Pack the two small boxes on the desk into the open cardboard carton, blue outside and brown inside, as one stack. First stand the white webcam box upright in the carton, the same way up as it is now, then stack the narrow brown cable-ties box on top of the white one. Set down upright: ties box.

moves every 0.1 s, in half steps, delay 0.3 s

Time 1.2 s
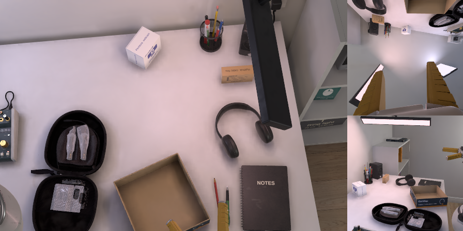C568 R507799310472507596408529472111e446727248

hold
R495504515494496499500
R487512538487490495500
R475520565478482490500
R467528585470474484500
R460534602465468479500
R459536608466466473500
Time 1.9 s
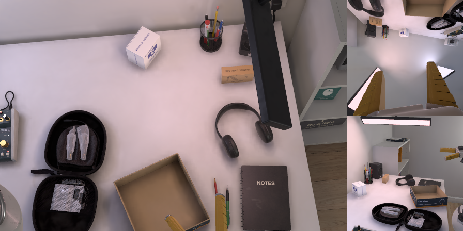C568 R505801315468514594411529465111e445726248

R457534610468466467500
R457532608472466464500
R460532604477466463500
R461534607479464459500
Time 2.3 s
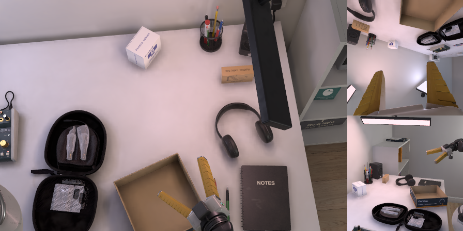C568 R496808337451542577428531438111e443726249

R461534607482466456500
R462532605486466455500
R462532605491466453500
R463532607495466454500
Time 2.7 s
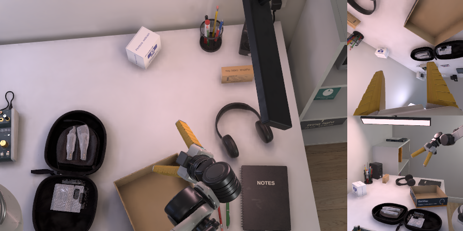C568 R487815360450568553457534416111e448727255

R461532607499468453500
R463532607501468453500
R464532605503468452500
R463534607505466450500
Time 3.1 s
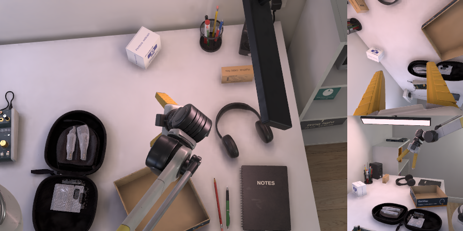C568 R479822382464586536493536407111e451729267

R461534607509466451500
R463534609511468453500
R462536611511468451500
R464538611513468452500
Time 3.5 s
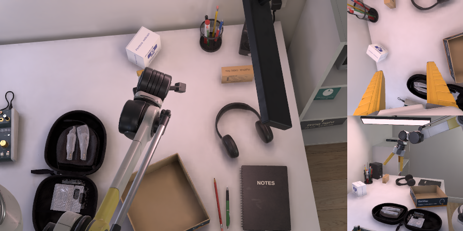C568 R471829405488594531529534410111e450734282

R462540611515468452500
R465542609515470452500
R467546610518470450500
R469548606517470452500
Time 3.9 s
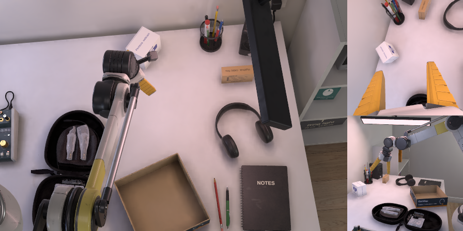C568 R463837428512591539559525423111e446741298

R473550597516474458500
R480552582512482468500
R491546557508488479500
R497540538
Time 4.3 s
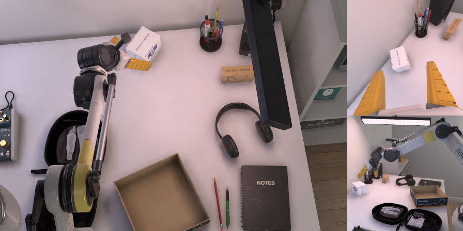C568 R456847451532579553580508441111e439753313

R501526518
R503510507
R502502500
hold
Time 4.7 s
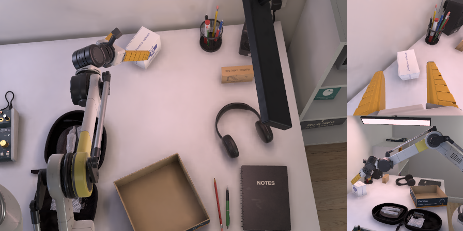C568 R454856462537572559585500447111e435766324

R500500500500500500494
R504506503
R511514508
R519526516
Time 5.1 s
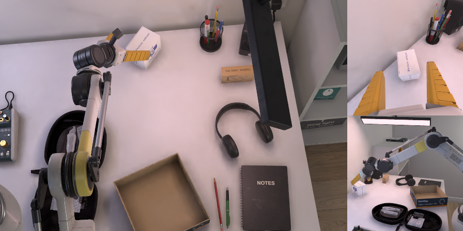C568 R454857462537572559585500447111e435767325

R524534521
R524540523
R526540525
R522536525
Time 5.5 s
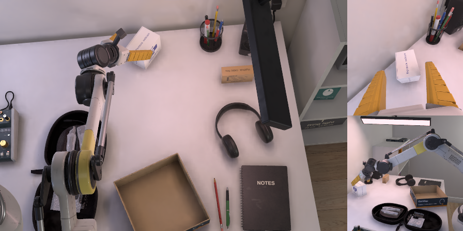C568 R457861465537572559585500447105e436770326

R518532524
R511524518
R508518512
R505510507
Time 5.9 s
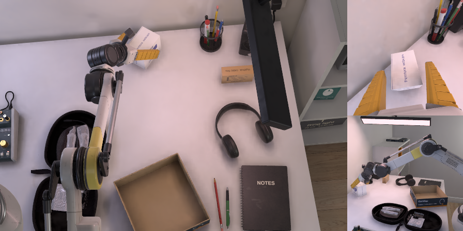C568 R462869470537572559585500447105e439778331

R504504503
hold
hold
R500500500500502500465
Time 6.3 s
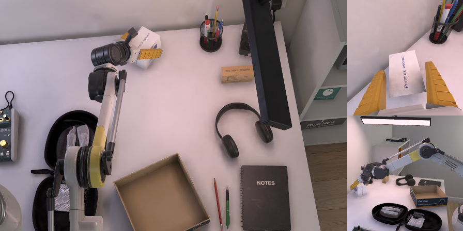C568 R464873473537572559585500447105e439784334

hold
hold
hold
hold
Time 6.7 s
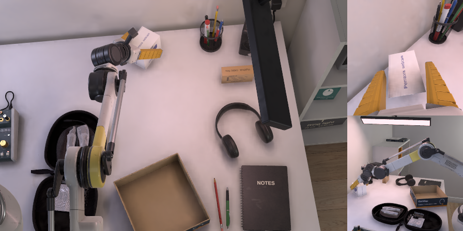C568 R464873472538572559584500446105e440784334

hold
hold
hold
R500500500500500500493
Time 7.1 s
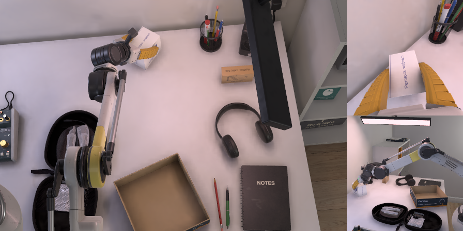C568 R464873472538572559584500446073e439784334

R500500500500500500504
hold
hold
hold
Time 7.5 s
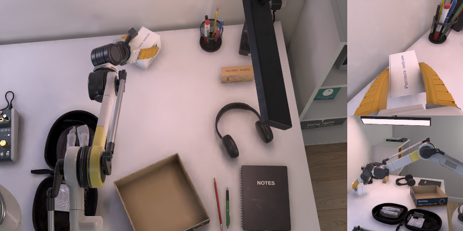C568 R464873472538572559584500446073e439784334

R499488496
R500468488
R504450466
R508442438
